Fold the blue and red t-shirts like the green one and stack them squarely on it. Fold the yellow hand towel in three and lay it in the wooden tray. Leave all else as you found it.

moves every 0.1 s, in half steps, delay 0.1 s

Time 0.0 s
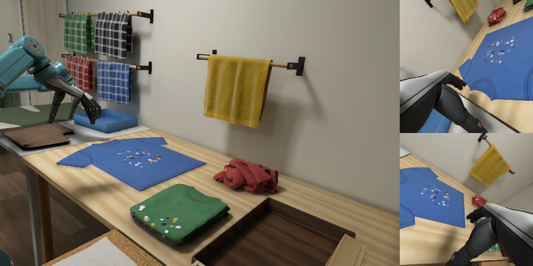C516 R408557456500600500593500538096t515488623i521606624m504606625e382539380 L377581558500600500407500462096t515512623i521394624m504394625e309553603

hold
B500497502
B502491507
B504481514
B505471521
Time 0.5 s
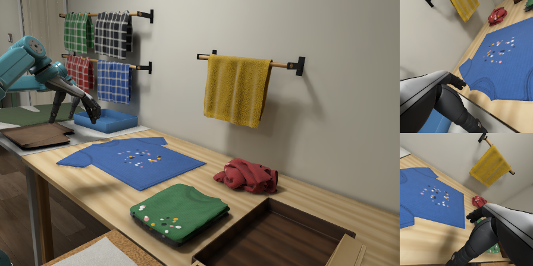C516 R410557456500600500592500539096t515488623i521606624m504606625e383539379 L377581557500600500408500461096t515512623i521394624m504394625e309553602

B507463527
B509456533
B511449538
B512443542
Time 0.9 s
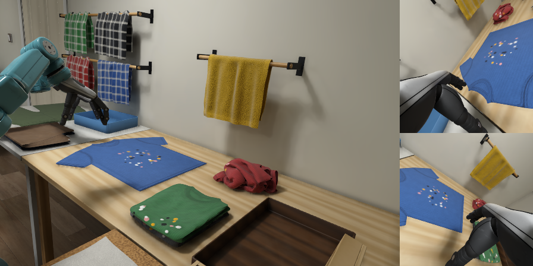C516 R420557454500600500588500547096t515488623i521606624m504606625e399539376 L378581552500600500412500453096t515512623i521394624m504394625e307553592

B513439545
B513436548
B514435549
B514434549
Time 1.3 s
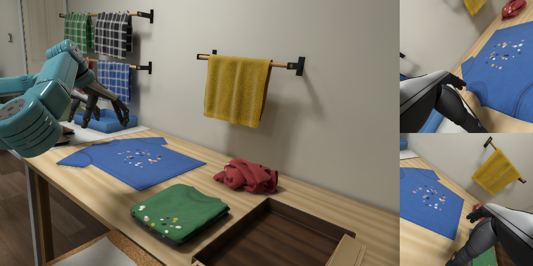C516 R437557453500600500581500559096t515488623i521606624m504606625e426539372 L381581544500600500419500441096t515512623i521394624m504394625e305553574

B514435549
B514438547
B513441544
B511446541
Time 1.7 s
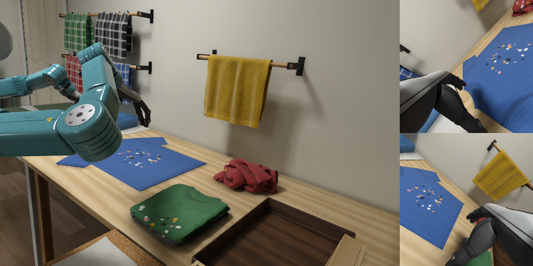C516 R454557455500600500571500570096t515488623i521606624m504606625e455539374 L386581536500600500429500430096t515512623i521394624m504394625e306553555

B510452536
B508459531
B506466525
B505475519
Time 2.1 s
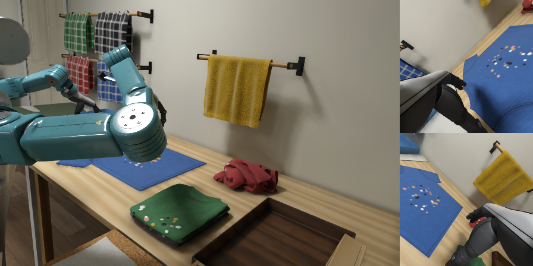C516 R467557457500600500563500577096t515488623i521606624m504606625e477539377 L390581532500600500437500422096t515512623i521394624m504394625e308553540

B503484512
hold
hold
hold
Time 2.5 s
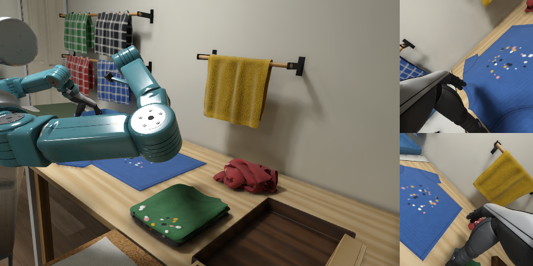C516 R470557458500600500561500579096t515488623i521606624m504606625e485539379 L391581530500600500439500421096t515512623i521394624m504394625e309553535

hold
hold
hold
hold
R515520521t500501500 L512510519t500499500
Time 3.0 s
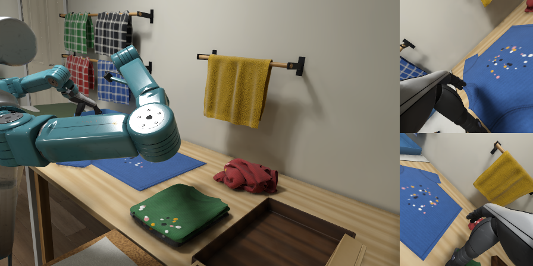C516 R470557458500600500561500579096t515488623i521606624m504606625e485539379 L391581530500600500439500421096t515512623i521394624m504394625e309553536

R528540544t500508502i500495501m500497500 L524520539t500492502i500505501m500503500
R535552554t500502501i500498501m500498500 L530526549t500498501i500502501m500502500
R535550554t500505501i500494501m500495500 L530524549t500495501i500506501m500505500
R534548550t500505500i500494500m500495500 L529524548t500495500i500506500m500505500
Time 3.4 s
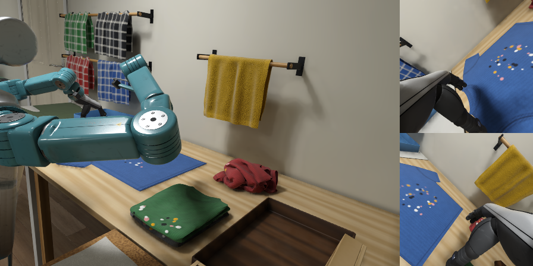C516 R474564466500600500561501579096t515493624i521602625m504604625e486542383 L395584537500600500439500421096t515507624i521398625m504396625e311555536

R533548553m500493500 L529526548500502500500m500507500
R535550552502502499500t500504500i500496500 L527526548t500496500i500504500
R535548552t500504500i500495500m500493500 L527524548t500496500i500505500m500507500
R534548550t500505500i500495500 L529524546t500495500i500505500
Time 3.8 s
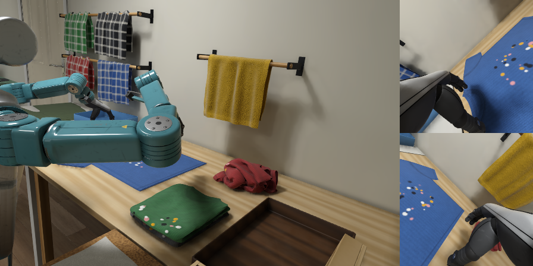C516 R482574477500600500561500579084t515498624i521596625m504598625e486546389 L401589547499600499439499421084t515502624i521404625m504402625e315557535

R534548550t500505500i500496500m500493500 L529524548i500504500m500507500e521504500
R533550553t500505500i500495500m500495500 L529524548501502498500t500495500i500505500m500505500e523502499
R533550553t500505500i500495500m500493500 L529524548t500493500i500505500m500507500
R533548553500502500500t500505500i500495500 L529524546t500495500i500505500
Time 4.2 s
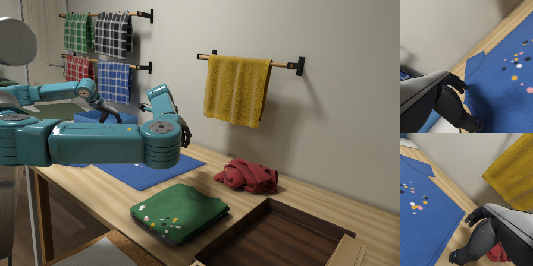C516 R489585488500600500562500579073t515503624i521590625m504590625e486551397 L407595557500600499438499421072t516497624i521410625m504410625e319559535

R535548552t500506500i500495500m500493500 L529526546t500494500i500505500m500505500
R535548552i500495500 L529526548i500505500m500505500
R534548550t500506500i500493500m500495500 L529524548t500494500i500507500m500507500
R534548550t500509500i500495500m500495500 L527524548m500505500
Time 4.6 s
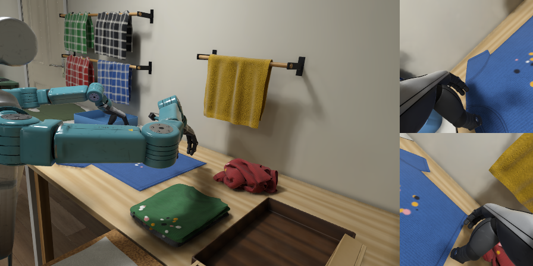C516 R496595499499600499562501578059t515509624i521584625m504583625e483555407 L413600567500600499438500422059t516491624i521416625m504416625e327561534

R532544549t500504500i500495500m500495500 L526522544t500496500i500505500m500505500
R520528532t500504500i500496500m500495500 L516514526t500496500i500504500m500505500
R507510510t500503500m500499500 L507504508502502499500t500496500
Rt500512498i500492499m500496499 Lt500496500m500502500
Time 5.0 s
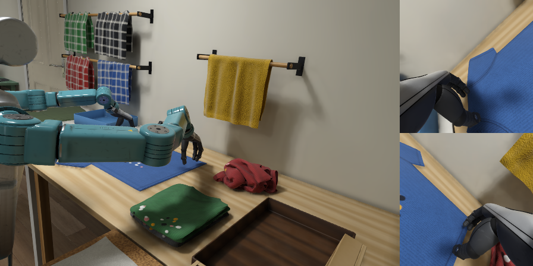C516 R503604509499600499562501578047t515515625i521577625m504577625e480558417 L419605576500600499438499422048t516486624i521423625m504423625e334562533

Rt500501500i500499500m500499500 Lt500495500i500504500m500502500
Rt500503500i500497500m500497500 Lt500498500i500501500m499500500
R498506501t500496501i500503501m500500501 L500506500
R498510501i500502500 L500510500m500499500
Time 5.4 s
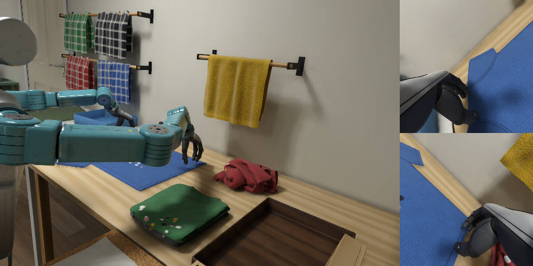C516 R503604508500600500562500578039t515521624i521573625m504575625e480559417 L419604576500600500437500422040t516481625i521426625m504425625e334562533

R500514500m500501500 L500514500
R500514500 L498516501
R500514500 L498516501
R500514500 L498514501
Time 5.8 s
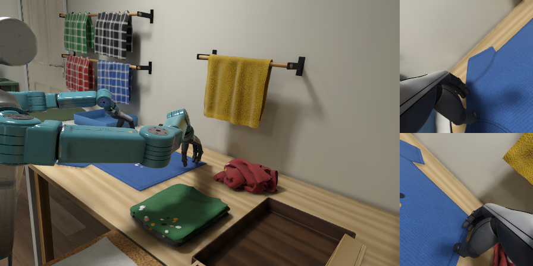C516 R503607508500600500562500578042t515519625i521575625m504575625e480560417 L419607576500600500437500422041t516481625i521425625m504424625e334564532

R500514500 L500512500
R500512500 L500512500
R500508500 L500508500
L500506500
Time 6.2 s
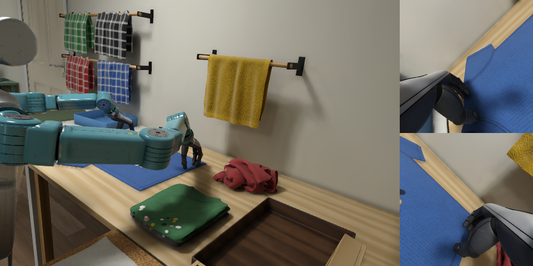C516 R503609508500600500562500578042t515519625i521575625m504575625e479561417 L418610576500600500437500422041t516481624i521425625m504425625e334565532

hold
Lt499500500
Rt500501500i500498500m500498500 Lt500498500i500501500m500502500
Rt500505499m500499500 Lt500495500i500503500
Rt500510498i500495499m500497499 Lt500490498i500506499m500503499
Rt501512498i500494499m500497499 Lt501486497i500509498m500504499
Rt501511498i500493499m500496499 Lt501487497i500508498m500504499
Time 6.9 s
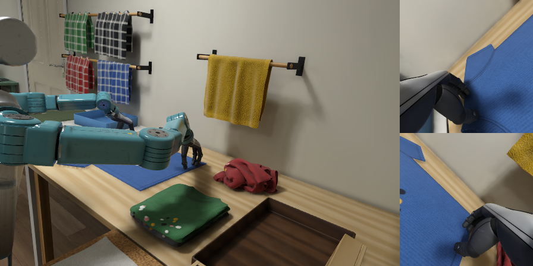C516 R503610508500600500562500578037t515522624i521573625m504574625e479561417 L418610576501600500437501422036t515478624i521428625m504426625e334565532

Rt501512497i500492498m500495499 Lm500504500
Rt501512497i500491498m500494499 Lt500494499i500505500m500504500
Lt500495499i500505500
Rt500507498i500494499m500496500 Lt500493498i500506499m500504499
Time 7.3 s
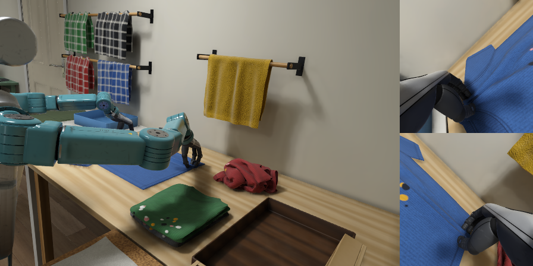C516 R503610508500600500562500578015t517536621i521564623m504568623e479561416 L418610576501600500437501422017t516466622i521435623m504431624e334565532

Rt500504500 Lt500494499i500505499m500504500
Ri500497500m500497500 Lt500495499i500505499m500504500
hold
Rt500504499i500496500m500497500 Lt500495499i500505499m500503499
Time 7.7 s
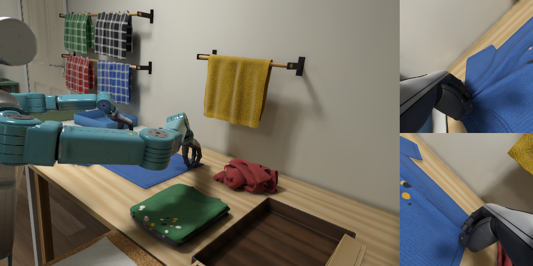C516 R503610508500600500562500578006t517541621i521560623m504564623e479561416 L418610576500600500437500422007t516460621i521441623m504436624e334565532

Rm500497500
Rt500505498i500495499m500497500 Lt500494499i500505499m500503500
Rt500507498i499494498m500497500 Lt501490497i500508498m500504500
Rt500510497i499492498m500496500 Lt501487495i499510497m500506499
Rt501514494i499489496m500495498 Lt501485494i499513496m500507498
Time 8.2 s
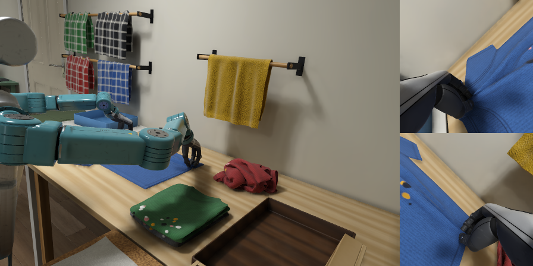C516 R503610508500600500562500578003t517542621i521559624m504560624e479561416 L418610576500600500437500422002t517458621i521442624m504440624e334565532

Rt502519492i500485495m500493498 Lt502483492i499515494m500507497
Rt502520491i500485494m500493497 Lt502481492m500507498
Rt503524488i499482492m500492497 Lt502477489i499518492m500508497
Rt503527486i498480491m500490496 Lt503475487i499520491
Rt503527485i498479490 Lt503473486i499522490m501510496
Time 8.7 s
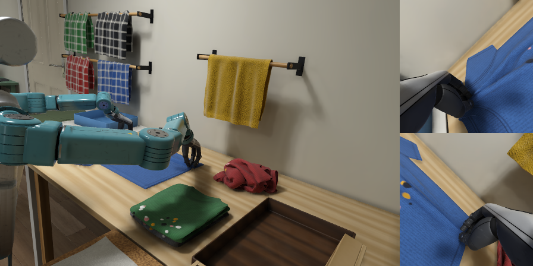C516 R503610508500600500562500578001t517543622i521558624m504558624e479561416 L418610576501600500437500422000t516458622i520442624m504442624e334565532

Rt504529484i500477490m501490496 Lt504471484i500523489
Rm501489495 Li500524489m501510495
Rt502530483 Lt503470484m500511495
Lt503470483
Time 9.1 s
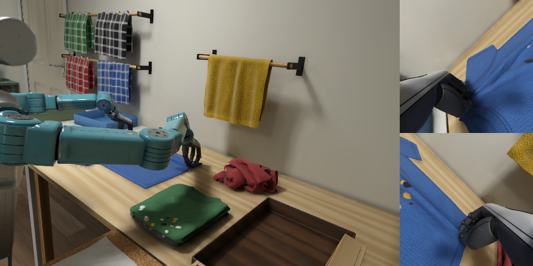C516 R503610508500600500562500578000t518543622i525557624m504557624e479561416 L418610576501600500437501422000t517458622i522442625m505443624e334565532

Rt503531483i495477489m501489496 Lt503469483i499525488
Lm501511495
Rm501489495 Li499526488
Ri497476488
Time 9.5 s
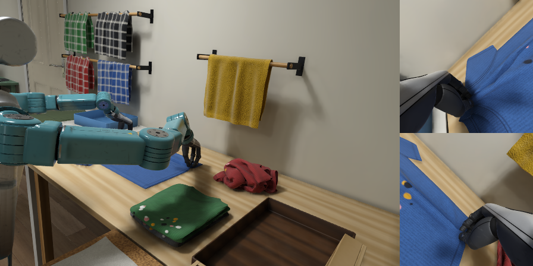C516 R503610508500600500562500578000t517543622i522558625m504556624e479561416 L419610576501600500437501422000t516458622i520442625m504444624e334565532

Rt504532482 Lm500512494
L500504500t504468482
R502494499i498475488 L500496500i498526487
R502484499m501489495 L500486500
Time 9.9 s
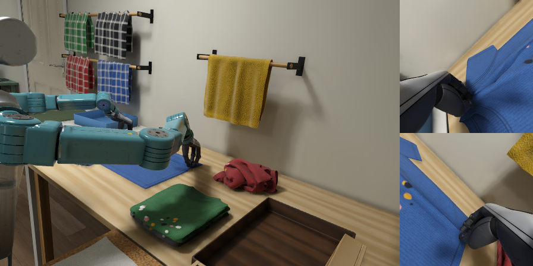C516 R502610508500600500562500578000t516543622i522558625m504556624e479561417 L418610576501600500437500422000t517458622i521443625m503445624e334565532

R502474499 L501474502
R500468500 L499466502t503467482e501476504
R500466500 L499464502
R500464500 L500464500
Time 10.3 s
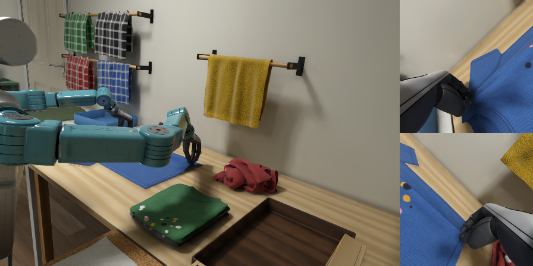C516 R503604508500600500562500578000t516543622i520558625m505556624e480559416 L418604576500600500437500422000t517458623i521443626m503445624e334562533

R500460500502500499500 L500460500i498527486m501512494
R502454499503500497500 L500454500502500499500
R502448499505502496500 L500448500505500496500m502512494
R502444499506502494500 L500444500506500494500t504467481i498528486
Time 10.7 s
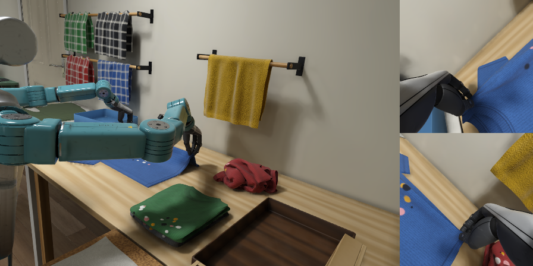C516 R503595508501600502562498578000t516543622i520558625m505556624e480555416 L418595576501600501437501422000t517458623i521442626m502446624e334558533

R500440500508500493500 L499440502508500493500
R502434499510500493500 L501436502510500493500
R502432499510500491500 L500432500512500490500
R502432499512500490500 L500430500514500490500e485472505
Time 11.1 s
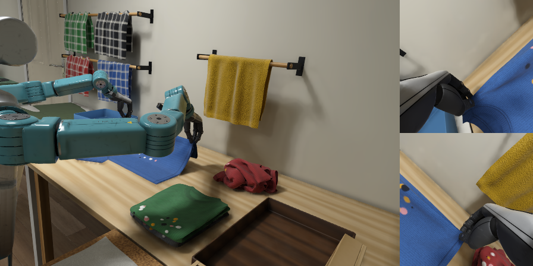C516 R503582509506599508562490577000t516543622i520558625m505556624e481550414 L419582577506599508437510423000t518458623i522443626m505445625e332554534

R501430502514500490500 L501430502514500490500
R501430502514500490500 L501430502514500490500
R502430501513500488500 L501430502514500490500
R502432501513500488500 L501432502514500490500
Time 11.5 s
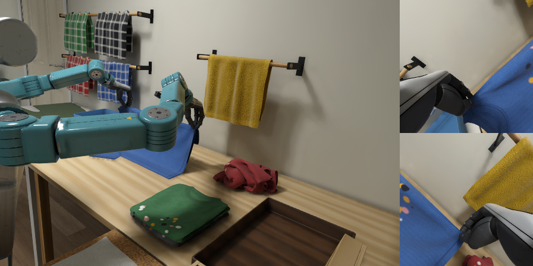C516 R504567509514597518561477576000t516543622i520558625m505556624e482546412 L419567577514597518439523424000t518458623i522443626m505445625e329549534

R502434501514500490500 L501436502514500490500
R502438501514500491500 L501438504512500490500
R501440502512500490500 L503440503512500490500
R503442503510500491500 L503442503512500490500t503467481e499476498
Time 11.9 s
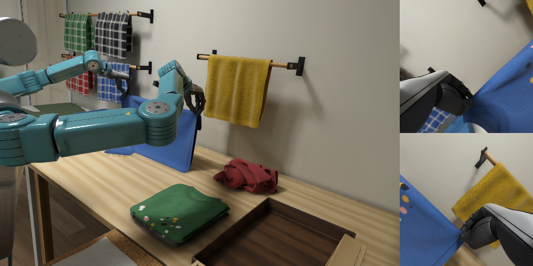C516 R505553510521594527559466573000t516543622i520558625m505556625e482542410 L419553578521594526441534427000t518457623i522442626m505445625e328545534

R504444505510500491500 L503442503512500490500e495476497
R503444503512500492500 L503444503510500491500
R504446505512500492500 L504448505510500491500
R506446505512500490500i499474487m500488494 L504446507512500490500
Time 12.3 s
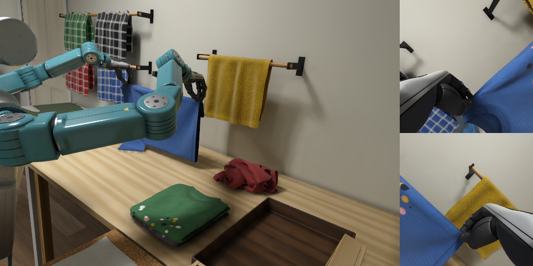C516 R505540511527590535556456570000t516543622i520558625m505556625e481538410 L420541579528590534443544430000t518457623i522442626m505445625e328540534

R506446506512500490500 L504446507512500490500
R506446506512500490500 L506446506512500492500
R506448506510500491500m499488494 L506448506512500492500
R504448507512500490500 L506448506512500490500
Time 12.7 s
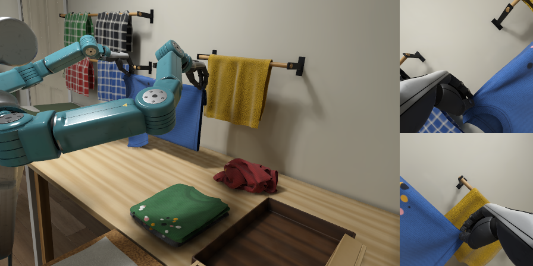C516 R507529513533585542553447566000t517543622i521558625m506556625e480535411 L422529581533585541446553434000t518457623i522442626m505445625e329537533

R505450509512500492500 L505450509512500490500
R507454508510500493500t504532482 L507454508510498491500
R506470505506500494500 L504470505506498494500
hold
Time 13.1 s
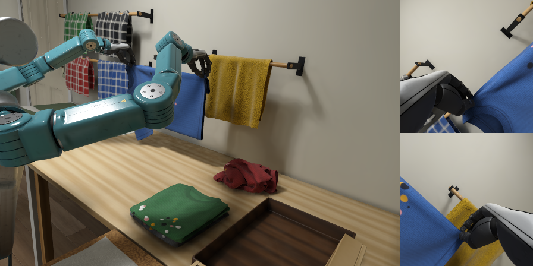C516 R508518515538579548550439562000t517544622i521558625m503555624e479532413 L423519583538579547451561438000t518457623i522442626m505445625e331534532

hold
hold
hold
hold
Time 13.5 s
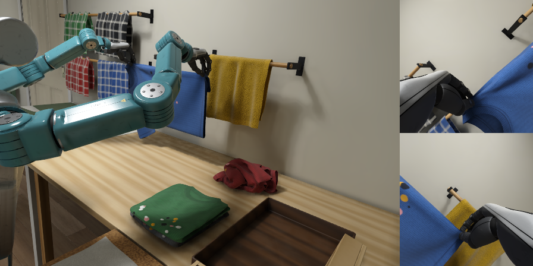C516 R508518515539579548549438561000t517544622i521558625m503555624e479531413 L423518583539579548451562438000t518457623i522442626m505445625e331534532

hold
hold
hold
hold
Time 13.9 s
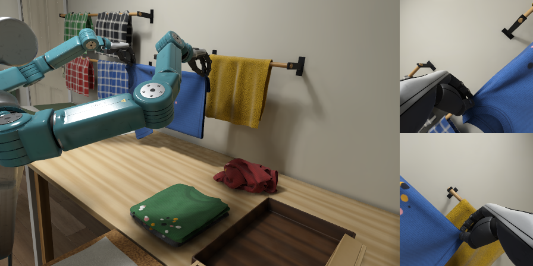C516 R508518515539579548549438561000t517544622i521558625m503555624e479531413 L423518583539579548451562438000t518457623i522442626m505445625e331534532

hold
hold
hold
hold
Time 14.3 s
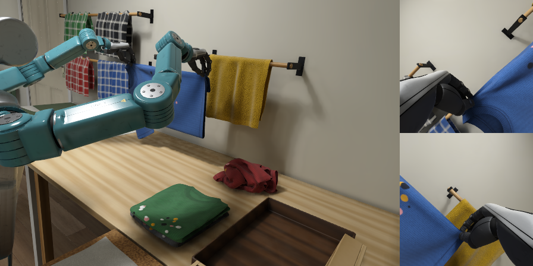C516 R508518515539579548549438561000t517544622i521558625m503555624e479531413 L423518583539579548451562438000t518457623i522442626m505445625e331534532

hold
hold
hold
hold
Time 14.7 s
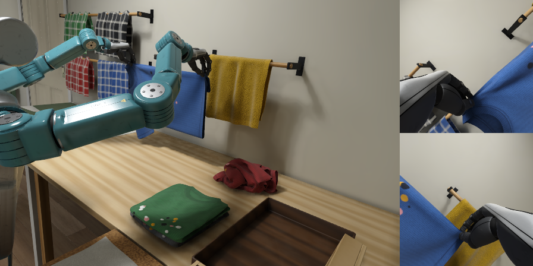C516 R508518515539579548549438561000t517544622i521558625m503555624e479531413 L423518583539579548451562438000t518457623i522442626m505445625e331534532

hold
hold
R514500519 L514500519
R528502537 L530502537e534486488
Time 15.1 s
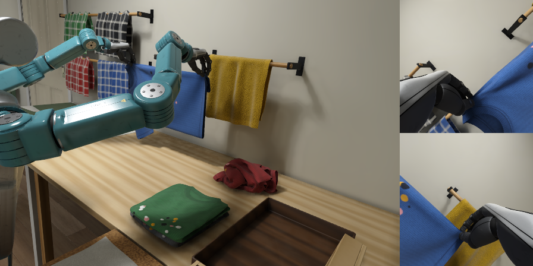C516 R509518515539579548549438561000t517544622i521558625m503555624e479531413 L423518583539579548451562438000t518457623i522442626m505445625e331534532

R534506542 L534504542
R529504535 L528504537
R523502528 L523504528
R520506523 L520506523
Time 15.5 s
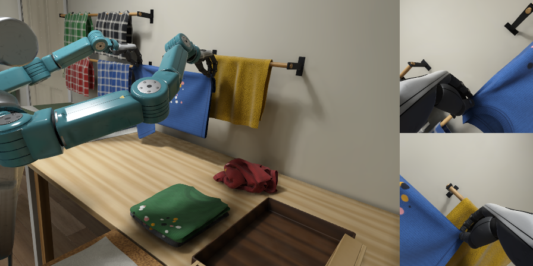C516 R515519523538579548549439562000t517544622i521558625m503555624e475530420 L430519592538579548451561438000t518457623i522442626m505445625e339531529

R513508517 L513508517
R507510508 L507508508
R500510500500500500500 L501510502500500500500
R496514493 L494514495
